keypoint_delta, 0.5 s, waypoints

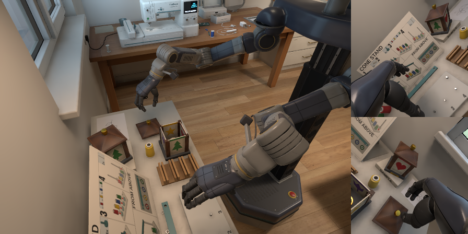R -132 561 705, 0 100 0, -85 0 -52, 36, tips 15 22 124, 24 72 125, 6 72 125, -10 40 66, -21 39 60. L 76 497 263, 0 100 0, 100 0 4, 96, tips 15 12 123, 21 -106 124, 4 -106 125, -12 -107 122, -28 -104 102. Camera 728, -2 67 75, 100 2 0

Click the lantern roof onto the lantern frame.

R484565520503500495497501506t500500500i500500500m500500500r500500499l500500500 L500500500
